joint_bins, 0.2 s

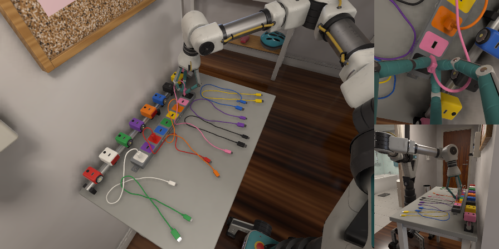R joints 112 64 -112 110 85 -73 47, 626 -363 81, 21 0 -98, 98 -1 21, 2, tips 0 -15 198, 2 1 199, -5 1 199. Torso joints 278. Base. Camera 277 201 681, 32 -53 -79, -88 -47 -4

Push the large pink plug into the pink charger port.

128 128 128 127 128 128 128 66 128 130 127 125 126 126 131 127 126 128 128 128 128
